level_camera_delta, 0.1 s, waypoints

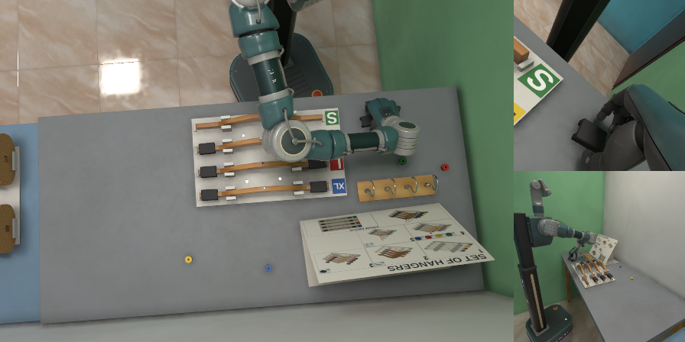R 334 1307 331, 1 100 0, -20 0 98, 29, tips 15 16 124, 15 77 125, 6 43 74, -10 40 66, -22 39 60. Base. Camera 2119, 0 99 13, 100 1 0

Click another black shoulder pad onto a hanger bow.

R501514500500499500501t500500500i500501500m500500500r500500499l501500500 B500500500
